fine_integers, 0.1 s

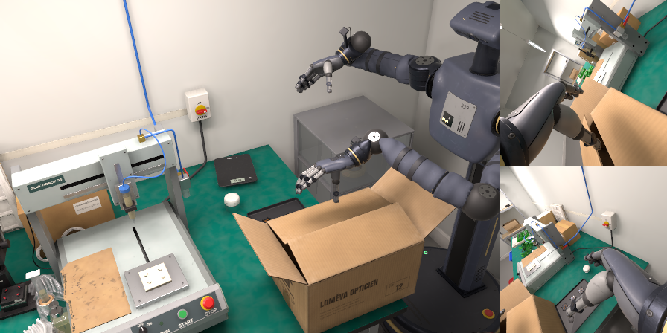R 495 -277 1247, 62 50 -61, 56 -82 -11, 96, tips 15 -12 123, 21 106 124, 4 106 125, -13 107 122, -28 104 102. L 670 67 1096, 47 21 -86, -84 39 -37, 96, tips 15 12 123, 21 -106 124, 4 -106 125, -13 -107 122, -28 -104 102. Camera 1188 975 1939, -27 -77 -58, -92 38 -7
49507,-27730,124650,-24439,-6870,-11512,9600,1492,-1201,12307,2112,10563,12425,394,10631,12533,-1256,10666,12163,-2816,10434,10224,67034,6703,109601,-14844,21392,-1333,9600,1503,1198,12309,2112,-10567,12423,400,-10621,12530,-1256,-10691,12154,-2816,-10437,10222

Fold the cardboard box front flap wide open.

49472,-27702,124659,-24437,-6876,-11512,9600,1492,-1200,12307,2113,10562,12425,393,10631,12533,-1256,10666,12164,-2816,10434,10224,68606,6158,108617,-13181,20733,-173,9600,1501,1195,12310,2112,-10563,12425,400,-10616,12531,-1257,-10692,12153,-2816,-10435,10223
